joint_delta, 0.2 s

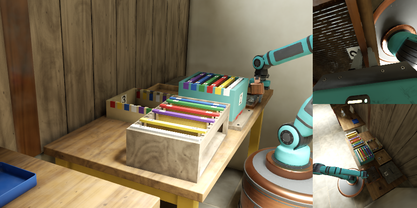R joints 51 -28 145 0 63 -118, 231 -212 17, 0 0 -100, -92 40 0, 18. Camera 673 1708 609, 7 -94 -32, -100 -9 3

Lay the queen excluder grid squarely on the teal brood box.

R498493484499525503482
